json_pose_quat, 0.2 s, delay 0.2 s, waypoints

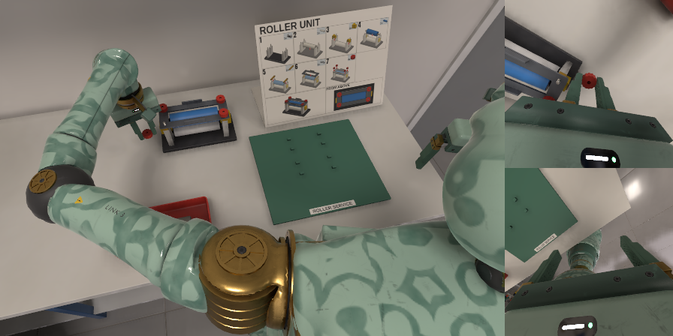R 350 -177 1068, 0 0 -100, -9 -100 0, 110. L 462 543 977, -1 0 -100, -57 82 0, 25. Base. Camera -5 225 1584, 52 3 -85, 7 -100 0
{"right": {"position": [0.350, -0.177, 1.068], "rotation": [0.002, -0.999, 0.043, 0.002], "gripper": 0.110}, "left": {"position": [0.462, 0.543, 0.977], "rotation": [0.004, 0.300, -0.954, 0.001], "gripper": 0.025}, "base": [0.000, 0.000, 0.000]}

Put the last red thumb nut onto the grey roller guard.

{"right": {"position": [0.351, -0.176, 1.068], "rotation": [0.001, -0.999, 0.036, 0.002]}, "left": {"position": [0.486, 0.525, 1.000], "rotation": [0.004, 0.662, -0.750, 0.001], "gripper": 0.000}, "base": [0.000, 0.000, -0.001]}
